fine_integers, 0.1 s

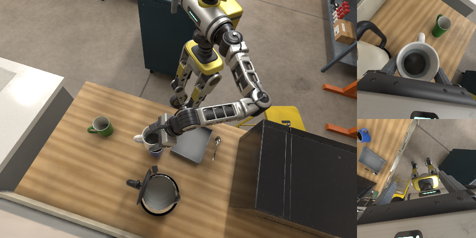R 277 34 487, 0 0 -100, 0 -100 0, 110. L 525 422 229, 52 -24 -82, -42 -91 0, 78. Camera 598 642 912, -27 -33 -90, -88 47 9
27749,3432,48720,-31392,-1,13,11000,52504,42243,22889,28119,-6169,8844,7754

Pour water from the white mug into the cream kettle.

27697,3395,48734,-31392,-1,-6,11000,49936,45952,24311,28491,-5220,8965,6699
